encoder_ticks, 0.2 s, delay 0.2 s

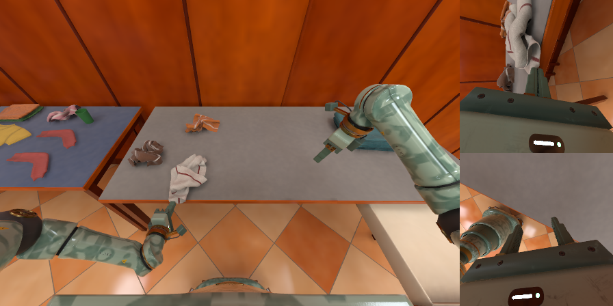R joints 47 47 -26 106 117 -138 47, 484 -317 1004, 14 11 -98, 64 -77 0, 59. L joints 53 44 -123 103 -14 -95 69, 408 241 767, 93 -1 -38, -38 0 -93, 1. Torso joints 354. Base. Head 0 48. Camera 139 0 1389, 67 0 -74, 0 -100 0
2583,2585,1754,3251,3374,479,2580,59,2646,2551,646,3223,1887,972,2839,1,354,0,0,2048,2048,2592

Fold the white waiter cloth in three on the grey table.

2583,2585,1754,3251,3374,479,2580,59,2599,2545,659,3202,1846,917,2876,0,354,0,0,2048,2047,2592
